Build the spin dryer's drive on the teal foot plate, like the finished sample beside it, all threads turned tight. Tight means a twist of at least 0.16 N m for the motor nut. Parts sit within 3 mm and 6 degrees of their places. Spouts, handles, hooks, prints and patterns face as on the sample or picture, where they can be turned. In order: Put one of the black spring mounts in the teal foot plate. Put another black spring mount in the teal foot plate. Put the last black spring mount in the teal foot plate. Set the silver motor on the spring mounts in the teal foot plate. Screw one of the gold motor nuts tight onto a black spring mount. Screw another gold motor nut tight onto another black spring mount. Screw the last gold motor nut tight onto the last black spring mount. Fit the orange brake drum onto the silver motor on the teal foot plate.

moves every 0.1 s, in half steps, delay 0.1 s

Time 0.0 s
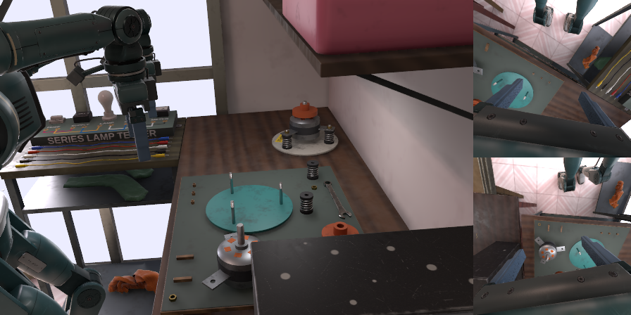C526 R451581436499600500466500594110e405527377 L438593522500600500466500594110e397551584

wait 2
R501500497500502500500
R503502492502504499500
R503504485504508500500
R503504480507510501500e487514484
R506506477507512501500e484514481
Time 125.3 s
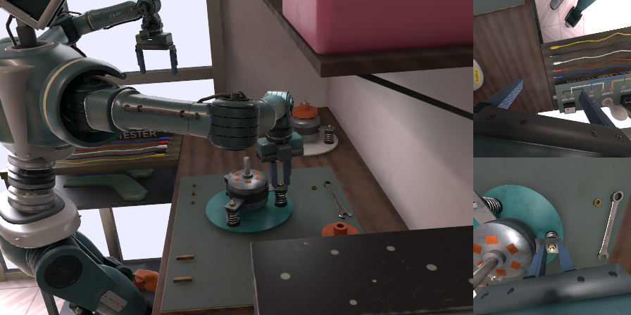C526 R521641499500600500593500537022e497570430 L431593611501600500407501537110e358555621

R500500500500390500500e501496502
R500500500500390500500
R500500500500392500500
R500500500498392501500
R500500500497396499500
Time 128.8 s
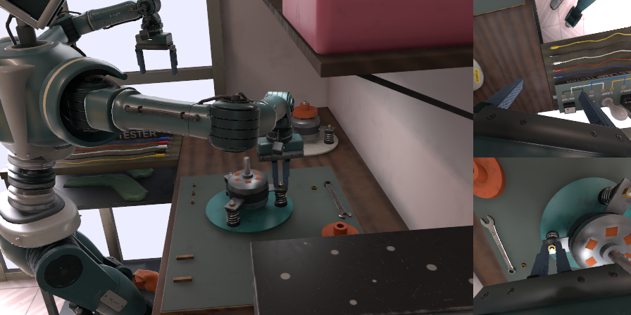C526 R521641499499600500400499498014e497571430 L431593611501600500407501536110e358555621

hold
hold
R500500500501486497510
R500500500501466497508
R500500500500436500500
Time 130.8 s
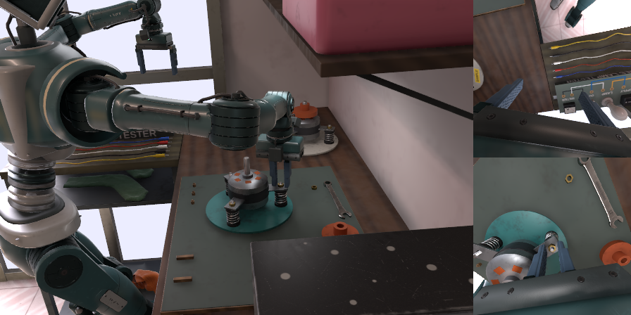C526 R521641499500600500597500475022e497570430 L431593611501600500407501537110e358555621

R500500500500392500500
R500500500498392501500e502492499
R499500498497390499500
R500498500500390500500
R500500500500392500500
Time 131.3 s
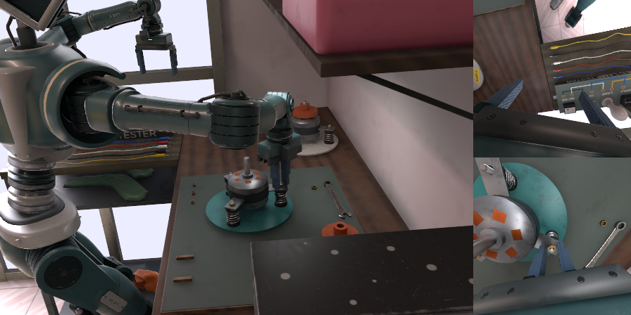C526 R521641499500600500570500571022e497570430 L431593611501600500407501536110e358555621

R500500500498392501500
R500500500498390501500
R500500500500396500500
R500500500500426500500e501496502
R500500500500462500478
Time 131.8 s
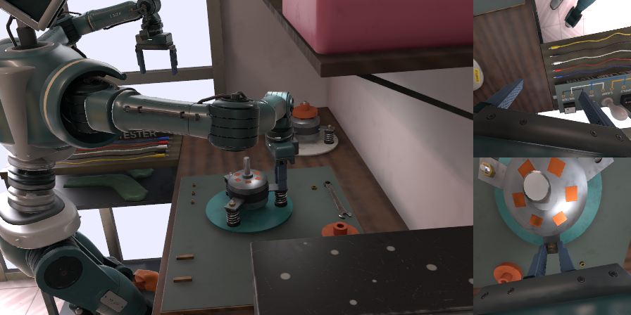C526 R521641499500600500475500597022e497570430 L431593611501600500407501536110e358555621

R500500500500498500500
R500502500500528500500
R500500500500560500500
R500500500500584500500
R500500500500594500500
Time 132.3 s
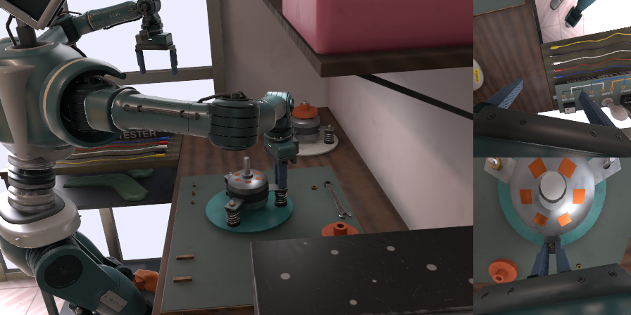C526 R521641499500600500483500598014e497570430 L431593611501600500407501537110e358555621

R500500500500596500500e501496502
R500500500502596499500
R500500500502596499500
R500500500502596499500
R500500500502596499500
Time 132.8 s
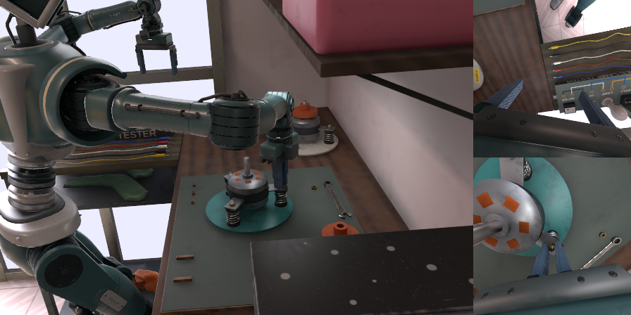C526 R521641499500600499567501574014e497570430 L431593611501600500407501536110e358555621

R500500500502596499500e501494497
R500500500503596496500
R500500500503596496500
R500500500501596497500
R500500500501596497500
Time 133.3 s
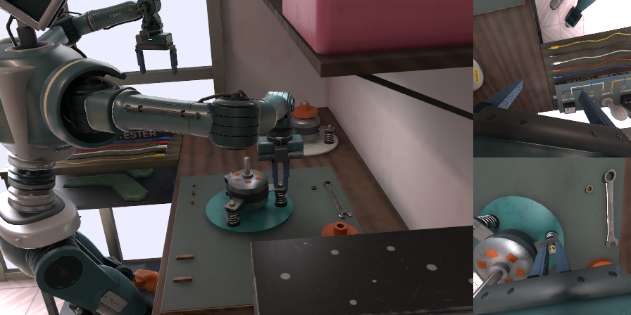C526 R521641499499600500600501491014e497570430 L431593611501600500407500536110e358555621

R500500500501592497500
R500500500501582497500
R500500500500568496500
R500500500498552496500e502496504
R500500500498538496500
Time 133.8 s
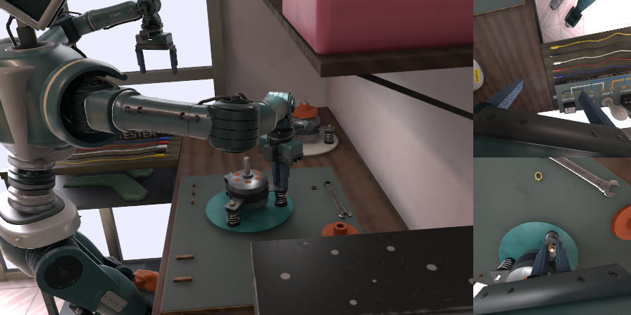C526 R521641499499600501562501422014e497571429 L431593611501600500407501537110e358555621

R500500500498522496500
hold
hold
R500500500499514498500
R500502500499530498500
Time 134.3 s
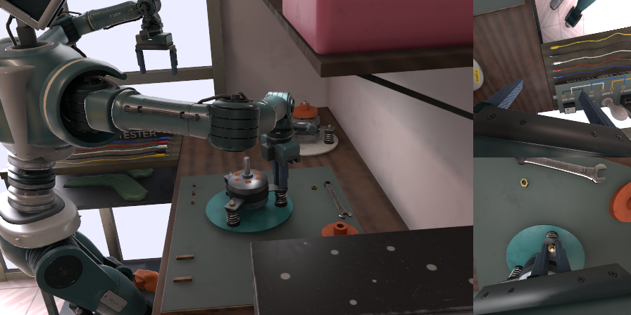C526 R521641499499600501547501412014e497570429 L431593611501600500407500537110e358555621

R500502500499536498500
R500502500499536498500
R500502500497536499500
R500502500497534499500
R500502500497522499500
